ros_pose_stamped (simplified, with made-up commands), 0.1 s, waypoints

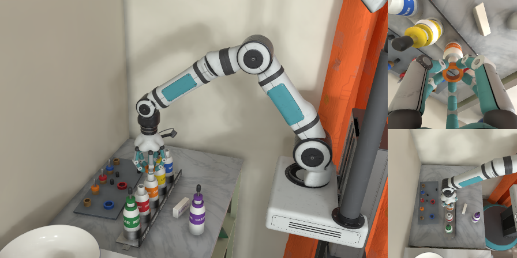R 617 12 178, 0 0 -100, 14 99 0, 34, tips 0 -24 146, 24 -8 146, 15 21 146, -15 20 146, -23 -7 146. Base. Camera 139 1166 995, 23 -85 -46, -96 -28 4
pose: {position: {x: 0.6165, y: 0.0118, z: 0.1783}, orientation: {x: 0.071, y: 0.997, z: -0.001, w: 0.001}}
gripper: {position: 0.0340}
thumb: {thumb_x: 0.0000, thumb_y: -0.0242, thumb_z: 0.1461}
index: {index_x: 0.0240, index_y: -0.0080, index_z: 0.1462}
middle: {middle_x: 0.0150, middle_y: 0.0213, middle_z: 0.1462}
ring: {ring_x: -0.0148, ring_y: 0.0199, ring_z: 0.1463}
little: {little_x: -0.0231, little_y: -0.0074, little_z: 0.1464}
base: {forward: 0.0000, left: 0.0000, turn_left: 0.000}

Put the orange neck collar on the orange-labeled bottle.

pose: {position: {x: 0.6146, y: 0.0102, z: 0.1715}, orientation: {x: 0.071, y: 0.997, z: 0.000, w: 0.000}}
gripper: {position: 0.0191}
thumb: {thumb_x: 0.0000, thumb_y: -0.0142, thumb_z: 0.1417}
index: {index_x: 0.0090, index_y: -0.0032, index_z: 0.1390}
middle: {middle_x: 0.0065, middle_y: 0.0085, middle_z: 0.1393}
ring: {ring_x: -0.0064, ring_y: 0.0072, ring_z: 0.1393}
little: {little_x: -0.0079, little_y: -0.0025, little_z: 0.1393}
base: {forward: 0.0007, left: 0.0002, turn_left: 0.000}
